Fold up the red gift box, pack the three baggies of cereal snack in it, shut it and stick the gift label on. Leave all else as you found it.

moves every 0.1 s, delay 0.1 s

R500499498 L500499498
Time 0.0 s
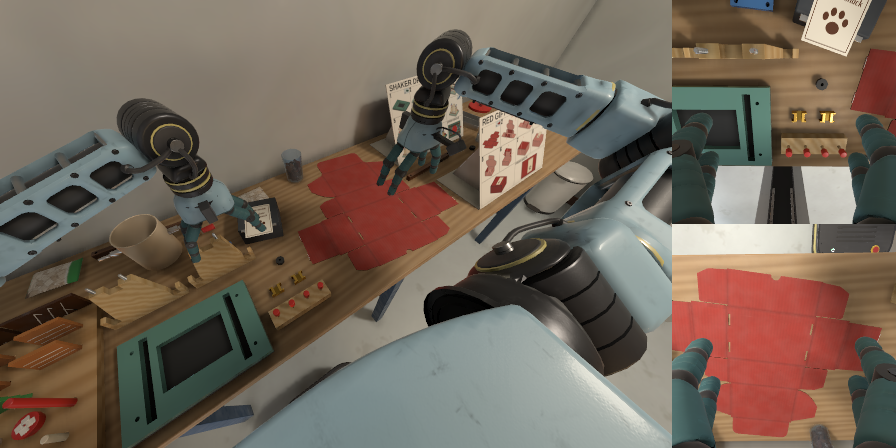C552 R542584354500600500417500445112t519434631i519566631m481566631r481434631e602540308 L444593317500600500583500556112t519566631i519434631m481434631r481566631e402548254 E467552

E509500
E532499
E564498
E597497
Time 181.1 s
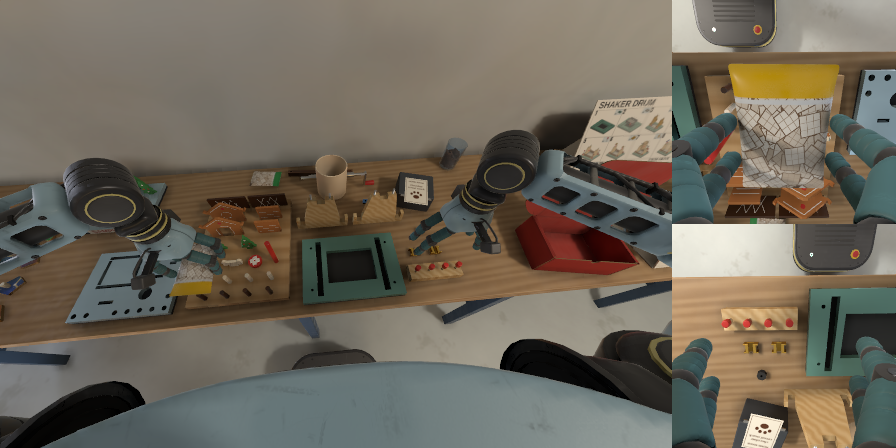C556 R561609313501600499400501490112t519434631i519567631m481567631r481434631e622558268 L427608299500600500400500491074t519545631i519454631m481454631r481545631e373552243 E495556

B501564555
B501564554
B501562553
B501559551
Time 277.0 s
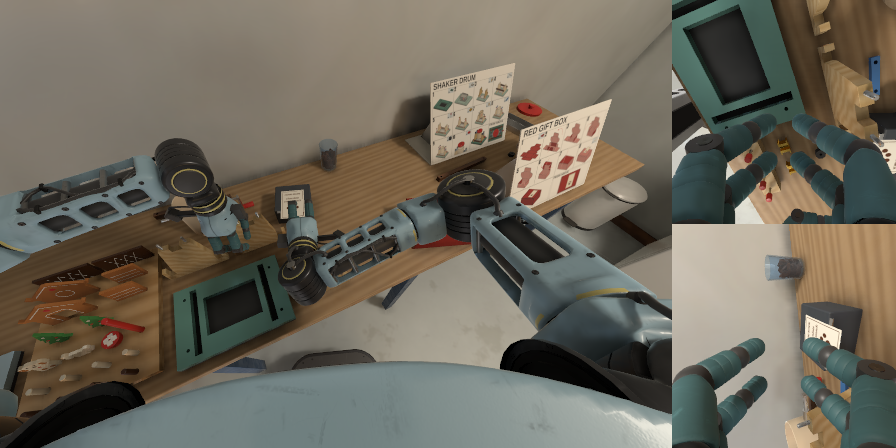C556 R479613336488535593504594466030t518477631i519523631m481523631r481477631e556572308 L443614315500600500491500600012t519514631i519486631m481487631r481513631e384556268 E495556

B498520497
B499513498
B500506499
hold
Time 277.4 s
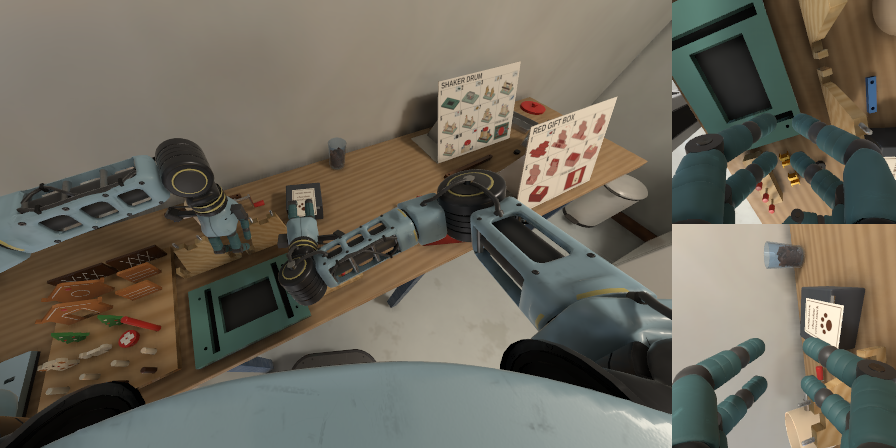C556 R480613336488534593504594466030t518477631i519523631m481523631r481477631e556572308 L443614315500600500491500600012t519514631i519486631m481487631r481513631e384556268 E495556

hold
hold
hold
hold
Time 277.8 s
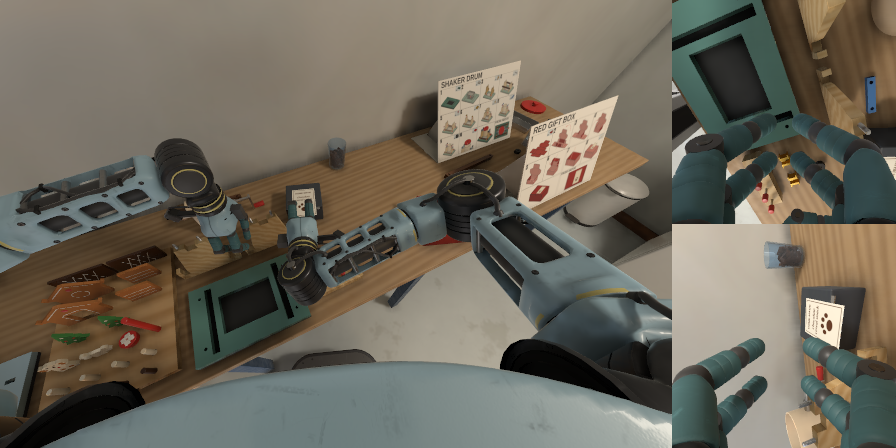C556 R479613336487534593504594466030t518477631i519523631m481523631r481477631e555572307 L443614315500600500491500600012t519514631i519486631m481487631r481513631e383556268 E495556

hold
hold
hold
R502508501t500502500i500498500m500498500r500502500
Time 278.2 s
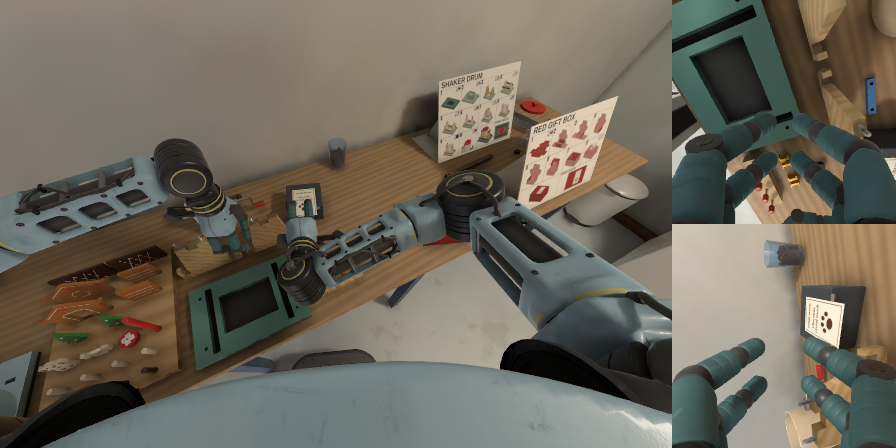C556 R479613336488534593504594466030t518477631i519523631m481523631r481477631e555572308 L443614315500600500491500600012t519514631i519486631m481487631r481513631e383556268 E495556

R501518504t500505498i500492498m500492498r500507498
R501533508t500502499i500496499m500496499r500503499
R502545512500501500500t500500501i500501500m500501500r500500501
R502553516t500498501i500503501m500503501r500498501
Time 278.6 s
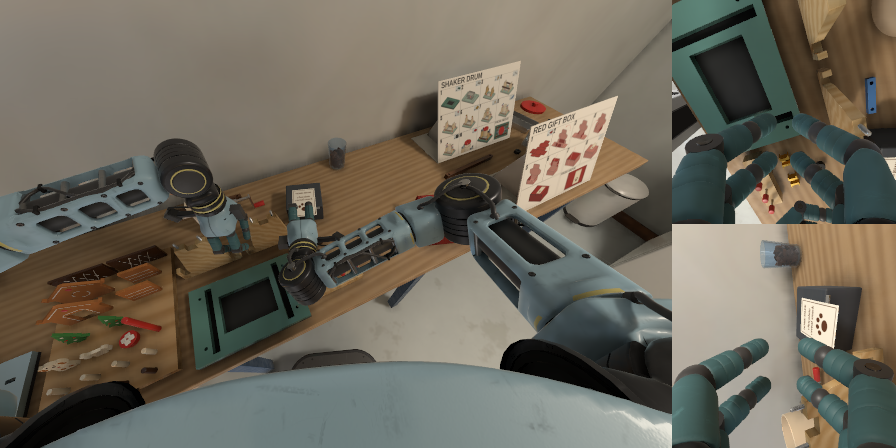C556 R479618338488534593504594466022t518481630i519518630m481518630r481481630e555574307 L443614315500600500491500600012t519514631i519486631m481487631r481513631e383556268 E495556

R502554519
R501546519500500500500
R500535517
R500521511
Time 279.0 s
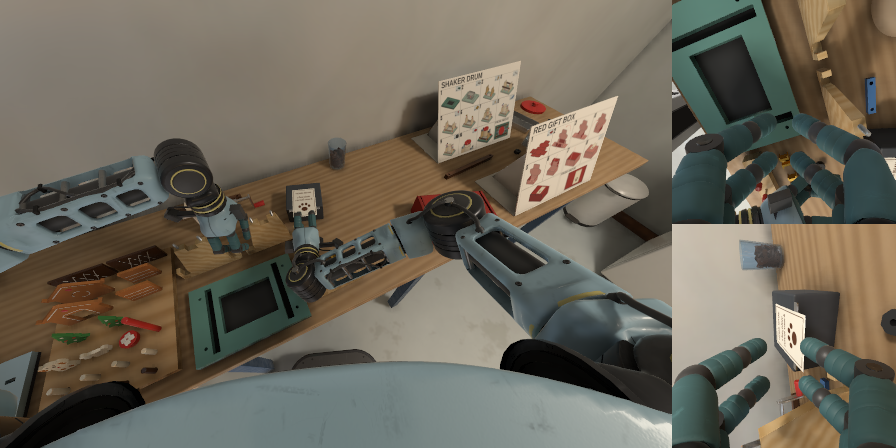C556 R479635343489534593504594466026t518479631i519521631m481521631r481480631e552581303 L443614315500600500491500600012t519514631i519486631m481487631r481513631e383556268 E495556

R501511505
hold
hold
hold
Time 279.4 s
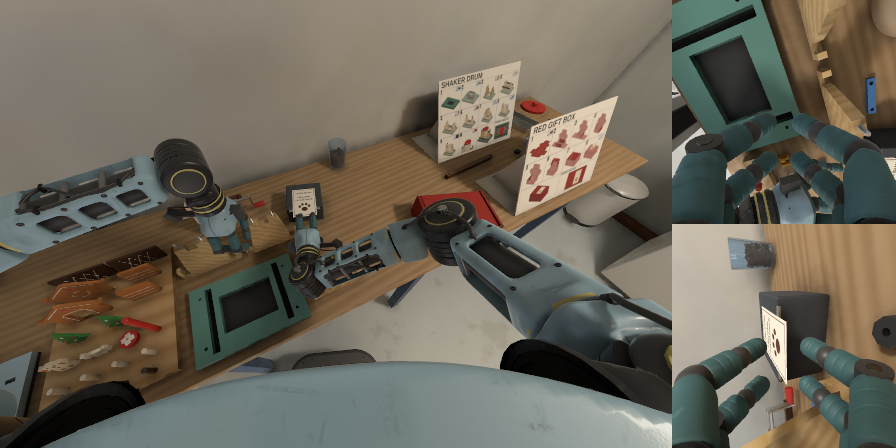C556 R479640346489534593504594466026t518479631i519521631m481521631r481479631e551583302 L443614315500600500491500600012t519514631i519486631m481487631r481513631e383556268 E495556

hold
R500502505
R499505511500499500500
R498507519
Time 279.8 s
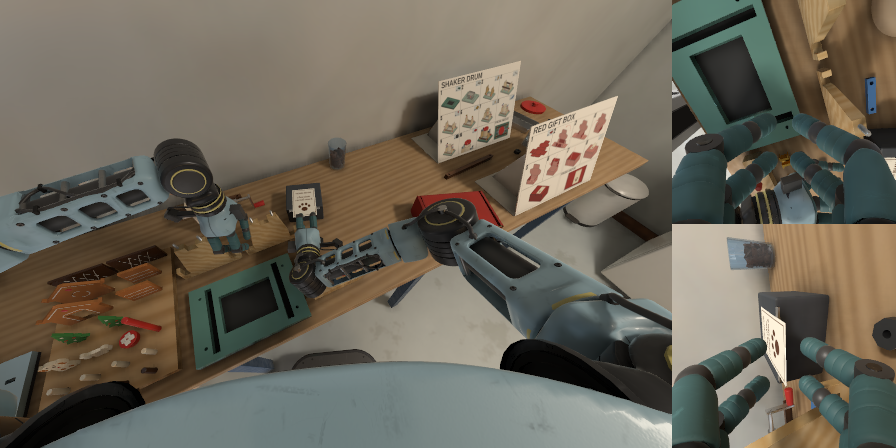C556 R479641347489534593504594466026t518479631i519521631m481521631r481479631e551583302 L443614315500600500491500600012t519514631i519486631m481487631r481513631e383556268 E495556

R498507523
R498505523
R499503520
R499501513
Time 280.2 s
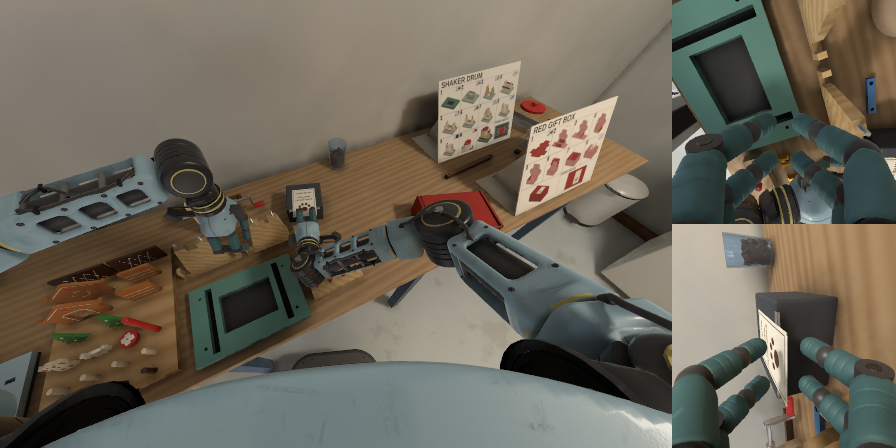C556 R478643355488534593505594466026t518479631i519521631m481521631r481479631e549583302 L443614315500600500491500600012t519514631i519486631m481487631r481513631e383556267 E495556

hold
hold
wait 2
Rt500505500i500495500m500495500r500505500
hold
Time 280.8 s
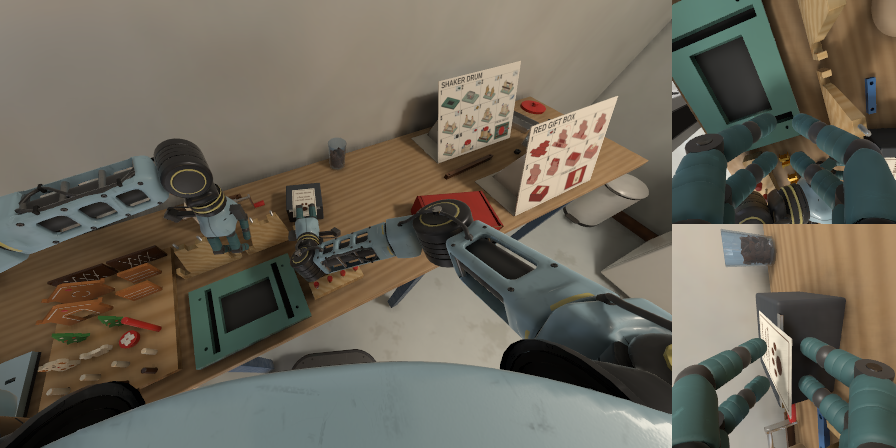C556 R477643357488534593505594466026t518479631i519521631m481521631r481479631e549583302 L443614315500600500491500600012t519514631i519486631m481487631r481513631e383556268 E495556

Rt500505500i500495500m500495500
Rt500505500i500495500m500495500r500505500
Rt500505500i500495500m500495500r500505500
Rt500505500i500495500m500495500
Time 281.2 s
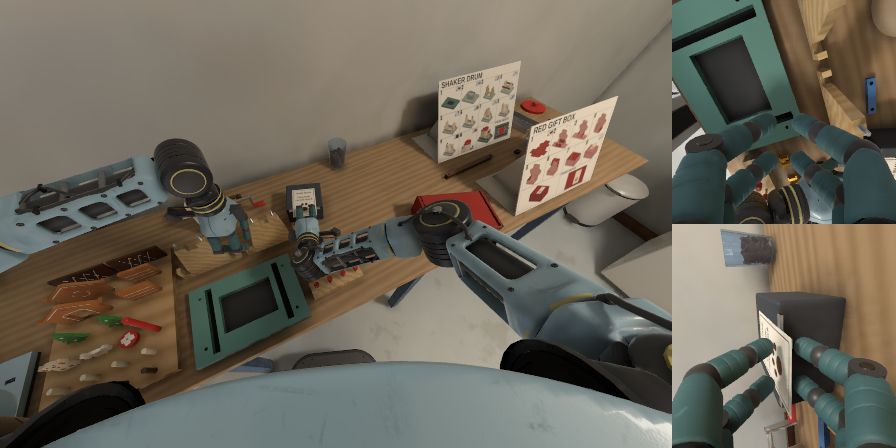C556 R477643357488534593505594466014t518485631i519516631m481515631r481485631e549583302 L443614315500600500491500600012t519514631i519486631m481487631r481513631e383556268 E495556

Rt500505500i500495500m500495500r500505500
Rt500505500i500495500m500495500r500505500
Rt500505500i500495500m500495500r500505500
Rt500505500i500495500m500495500r500505500
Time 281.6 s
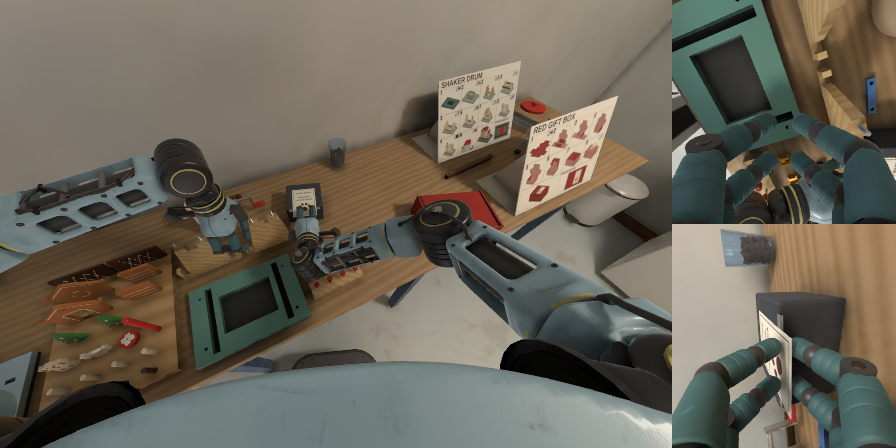C556 R477643357488534593505594466002t518491631i519510631m481509631r481490631e549583302 L443614315500600500491500600012t519514631i519486631m481487631r481513631e383556268 E495556

Rt500501499i500498499m500498499r500501499
Rt500504498i500493497m500493497r500506497
Rt500508496i500488494m500488494r500511494
Rt500509495i500486493m500487493r500514493
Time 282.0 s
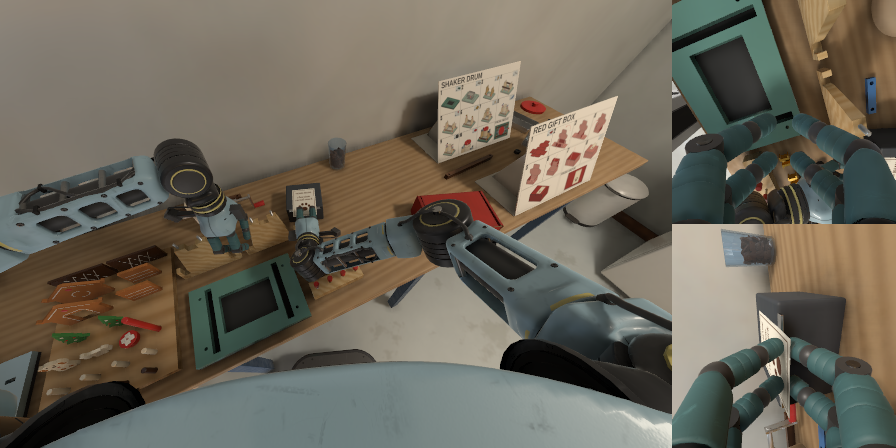C556 R477643357488534593505594466000t518493631i519507631m481507631r481492631e549583302 L443614315500600500491500600012t519514631i519486631m481487631r481513631e383556268 E495556

Ri500488494r500513494
hold
hold
R502491497501499501500e501493504
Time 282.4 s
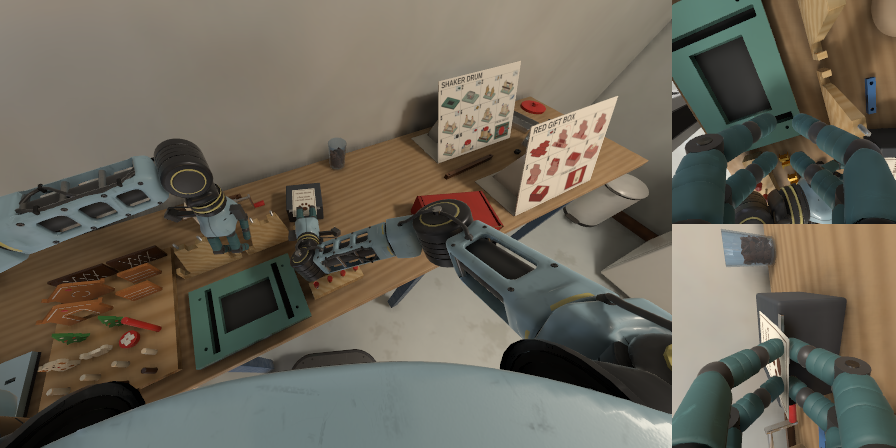C556 R477643357488534593505594466000t518494630i519506630m481506630r481493630e549583302 L443614315500600500491500600012t519514631i519486631m481487631r481513631e383556267 E495556

R502481496502499501500e504489507
R502471495503500501500
R502464494504500500500
R502459495505500500500
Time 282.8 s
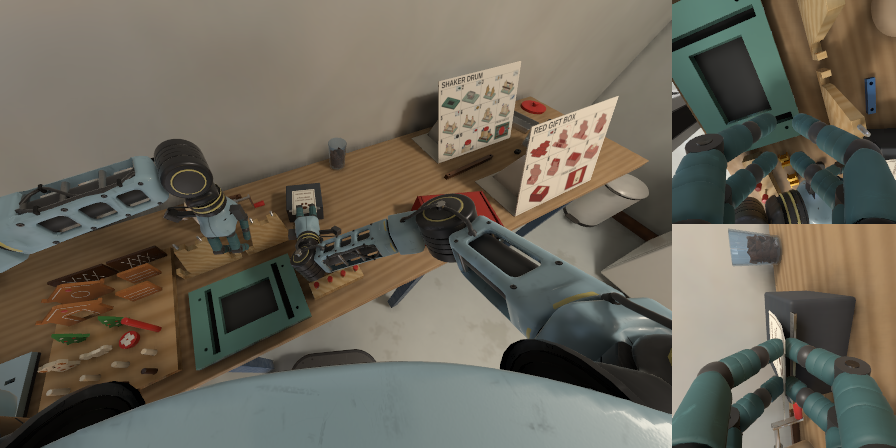C556 R478639356487533594504594467000t518494630i519506630m481505630r481494630e550580303 L443614315500600500491500600012t519514631i519486631m481487631r481513631e383556267 E495556

R502455495505500500500
R502449493
R503446488503501501500
R505456473502503501500
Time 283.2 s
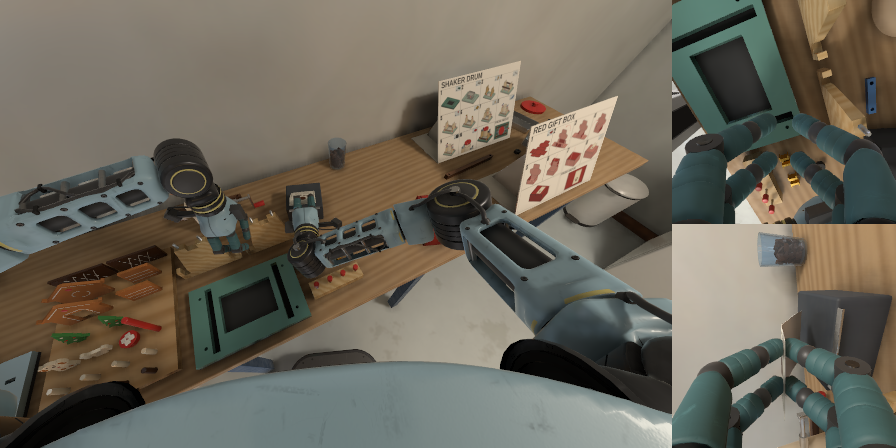C556 R478625355487529595504596472000t518494630i519506630m481505630r481494630e553575306 L443614315500600500491500600012t519514631i519486631m481487631r481513631e383556267 E495556

R507471459501504500500
R507485456501504500500e496500500
R507494462
R505498475500502500500
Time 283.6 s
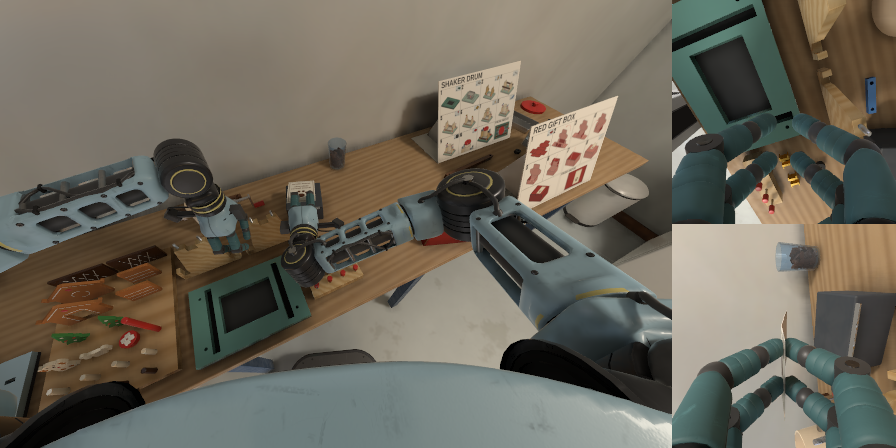C556 R479614345489528596503596472000t518494630i519506630m481505630r481494630e555571308 L443614315500600500491500600012t519514631i519486631m481487631r481513631e383556267 E495556

hold
R502500494500501500500
hold
hold
